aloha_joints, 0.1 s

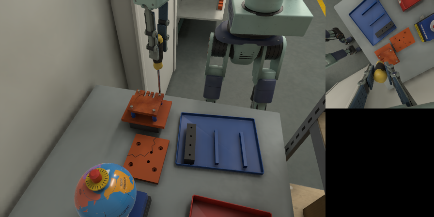R joints 83 39 62 93 -36 70 -82, 416 -334 273, 0 -1 -100, 93 -37 1, 32. Torso joints 397. Base. Camera 902 -241 589, -65 -12 -75, -14 99 -3
[1.447, 0.676, 1.082, 1.618, -0.630, 1.229, -1.432, 0.23, 0.397, 0.000, 0.000, 0.000]

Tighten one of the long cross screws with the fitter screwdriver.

[1.498, 0.736, 1.188, 1.622, -0.710, 1.271, -1.853, 0.17, 0.396, 0.000, 0.000, 0.000]
